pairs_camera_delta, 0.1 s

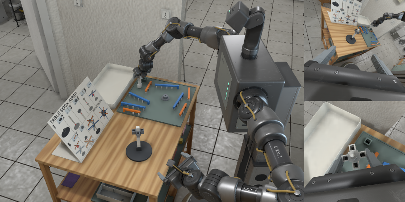R -87 -176 2136, -24 27 93, 91 -28 32, 64. L 79 249 1216, -34 -11 93, 76 -62 20, 110. Base. Camera 1368, -1 -76 -65

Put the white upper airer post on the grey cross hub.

R: position x=-2 y=-20 z=-26 rotation rx=+0.0 ry=-1.1 rz=-1.0 grip=-10 | L: position x=+1 y=+0 z=+0 | base forward=+0 left=+0 turn_left=+0.0
